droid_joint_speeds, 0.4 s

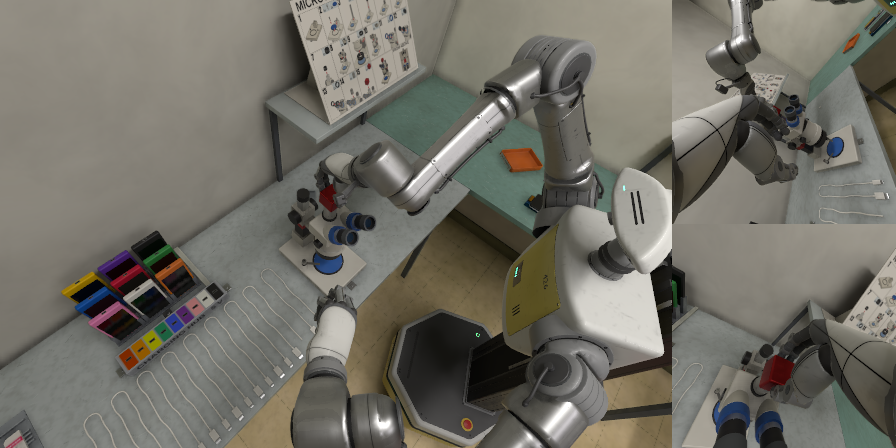R joints 147 27 -123 98 111 -69 115, 641 6 363, 5 -4 -100, 80 -59 6, 40, tips 14 21 134, 27 76 135, 9 79 136, -11 47 60. L joints 37 61 12 117 117 -81 -39, 548 279 339, 37 -40 -84, 6 91 -41, 48, tips 13 -19 134, 25 -83 135, 7 -83 135, -11 -44 71. Torso joints 679. Base. Camera 501 491 995, 13 -54 -83, -94 -34 7

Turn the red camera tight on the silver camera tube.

[0.00, -0.02, 0.00, -0.03, 0.05, -0.05, 0.07, 0.76, 0.002, -0.001, 0.000, 0.000, 0.000, 0.000, 0.000, 0.000, 0.000, 0.000, 0.000, 0.000, 0.00, 0.00, 0.00, 0.00, 0.00, 0.00, 0.00, 0.54, 0.000, 0.000, 0.000, 0.000, 0.000, 0.000, 0.000, 0.000, 0.000, 0.000, 0.000, 0.000, 0.000, 0.000, 0.000, 0.000]
